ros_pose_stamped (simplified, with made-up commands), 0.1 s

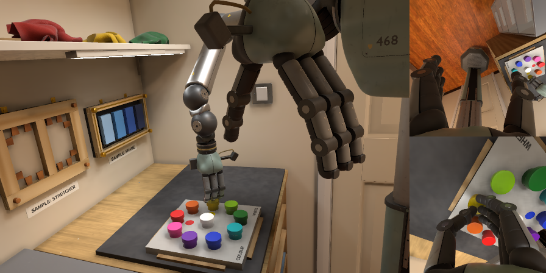R 253 -481 942, -1 0 -100, 32 95 0, 0, tips 0 -10 144, 23 6 147, 0 7 146, -23 7 146. L 486 -23 1263, 0 0 -100, 0 -100 0, 126, tips 0 76 145, 23 -74 147, 0 -74 147, -23 -74 147. Base. Camera 724 174 1357, -56 -79 -27, -80 60 -9
right_pose: {position: {x: 0.2531, y: -0.4810, z: 0.9416}, orientation: {x: -0.161, y: -0.987, z: -0.001, w: 0.003}}
right_gripper: {position: 0.0000}
right_thumb: {thumb_x: 0.0000, thumb_y: -0.0102, thumb_z: 0.1445}
right_index: {index_x: 0.0230, index_y: 0.0056, index_z: 0.1466}
right_middle: {middle_x: 0.0000, middle_y: 0.0073, middle_z: 0.1461}
right_ring: {ring_x: -0.0230, ring_y: 0.0072, ring_z: 0.1463}
left_pose: {position: {x: 0.4862, y: -0.0233, z: 1.2625}, orientation: {x: -1.000, y: 0.000, z: 0.002, w: 0.001}}
left_gripper: {position: 0.1261}
left_thumb: {thumb_x: 0.0000, thumb_y: 0.0757, thumb_z: 0.1449}
left_index: {index_x: 0.0230, index_y: -0.0740, index_z: 0.1466}
left_middle: {middle_x: 0.0000, middle_y: -0.0740, middle_z: 0.1466}
left_ring: {ring_x: -0.0230, ring_y: -0.0740, ring_z: 0.1466}
base: {forward: 0.0000, left: 0.0000, turn_left: 0.000}

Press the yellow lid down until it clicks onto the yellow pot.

right_pose: {position: {x: 0.2511, y: -0.4769, z: 0.9608}, orientation: {x: -0.160, y: -0.987, z: -0.003, w: 0.002}}
right_gripper: {position: 0.0001}
right_thumb: {thumb_x: 0.0000, thumb_y: -0.0096, thumb_z: 0.1445}
right_index: {index_x: 0.0230, index_y: 0.0091, index_z: 0.1478}
right_middle: {middle_x: 0.0000, middle_y: 0.0078, middle_z: 0.1464}
right_ring: {ring_x: -0.0230, ring_y: 0.0071, ring_z: 0.1462}
left_pose: {position: {x: 0.4866, y: -0.0254, z: 1.2632}, orientation: {x: -1.000, y: 0.000, z: 0.001, w: 0.002}}
base: {forward: 0.0001, left: -0.0002, turn_left: 0.000}
